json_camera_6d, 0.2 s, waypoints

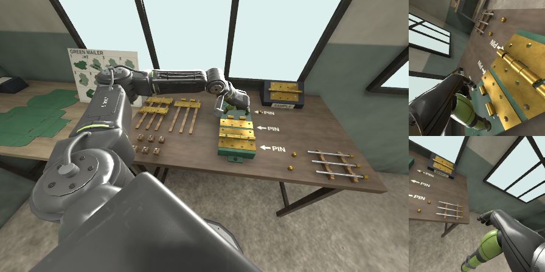R 476 103 173, 0 64 76, 60 -61 51, 96, tips 15 -12 123, 21 106 124, 4 106 125, -13 107 122, -28 104 102. L 147 -107 627, 5 26 96, -99 -7 7, 58, tips 15 4 125, 15 -96 126, 6 -43 74, -10 -41 65, -22 -39 58. Base. Head 37 50. Camera 1317, 0 -64 -77
{"right": {"position": [0.476, 0.103, 0.173], "rotation": [-0.797, -0.462, 0.388, 0.604, -0.609, 0.514], "gripper": 0.096, "thumb": [0.015, -0.012, 0.123], "index": [0.021, 0.106, 0.124], "middle": [0.004, 0.106, 0.125], "ring": [-0.013, 0.107, 0.122], "little": [-0.028, 0.104, 0.102]}, "left": {"position": [0.147, -0.107, 0.627], "rotation": [-0.089, 0.962, -0.258, -0.995, -0.073, 0.071], "gripper": 0.058, "thumb": [0.015, 0.004, 0.125], "index": [0.015, -0.096, 0.126], "middle": [0.006, -0.043, 0.074], "ring": [-0.010, -0.041, 0.065], "little": [-0.022, -0.039, 0.058]}, "base": [0.000, 0.000, 0.000], "head": [0.648, 0.871]}

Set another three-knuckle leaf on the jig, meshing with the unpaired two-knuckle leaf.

{"right": {"position": [0.476, 0.103, 0.173], "rotation": [-0.797, -0.462, 0.388, 0.604, -0.609, 0.514], "gripper": 0.096, "thumb": [0.015, -0.012, 0.123], "index": [0.021, 0.106, 0.124], "middle": [0.004, 0.106, 0.125], "ring": [-0.013, 0.107, 0.122], "little": [-0.028, 0.104, 0.102]}, "left": {"position": [0.111, -0.123, 0.623], "rotation": [0.039, 0.955, -0.295, -0.999, 0.042, 0.004], "gripper": 0.060, "thumb": [0.015, 0.002, 0.125], "index": [0.015, -0.096, 0.126], "middle": [0.006, -0.043, 0.073], "ring": [-0.010, -0.040, 0.066], "little": [-0.021, -0.039, 0.060]}, "base": [0.000, 0.000, 0.000], "head": [0.647, 0.871]}
